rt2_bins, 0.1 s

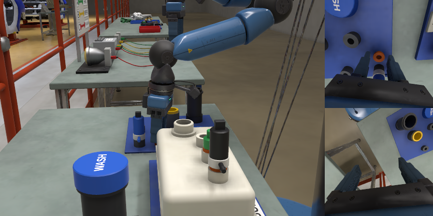R 459 39 254, 0 0 -100, 0 100 0, 94. L 444 387 32, 9 0 -100, 0 100 0, 42. Base. Camera 219 1256 400, 22 -92 -31, -97 -23 -2

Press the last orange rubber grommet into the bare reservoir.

0 128 128 128 128 128 128 0 128 128 127 128 128 128 249 128 128 128
